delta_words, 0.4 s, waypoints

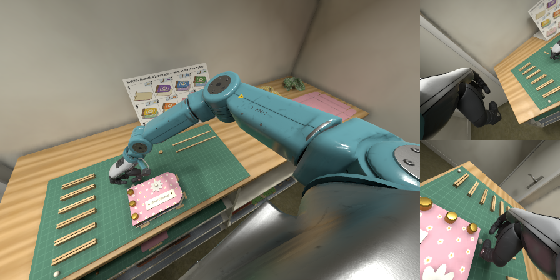R -303 527 271, 0 100 0, -97 0 -23, 7, tips 18 31 107, 18 63 108, 7 44 74. L -515 164 -87, 0 100 0, 60 0 -80, 13, tips 17 -27 107, 17 -67 108, 6 -44 74. Base. Head -37 47. Camera 570, 0 73 68, 100 0 0

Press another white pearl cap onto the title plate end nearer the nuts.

R left 2 down 14 tipaway 0 close 1t500499500i500500500m500500500 L right 0 close 1t500500500i501500500m500500500 B500500500
